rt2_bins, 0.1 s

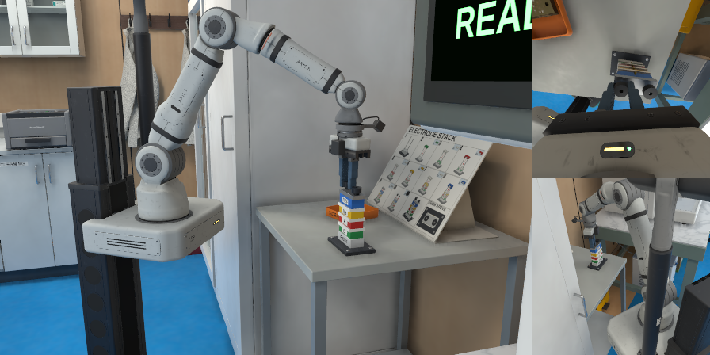R 584 44 162, -1 -1 -100, 73 -68 0, 23. Base. Camera 776 -1106 430, -33 92 -21, 94 34 -2

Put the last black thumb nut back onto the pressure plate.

0 128 128 128 128 128 90 221 128 128 128
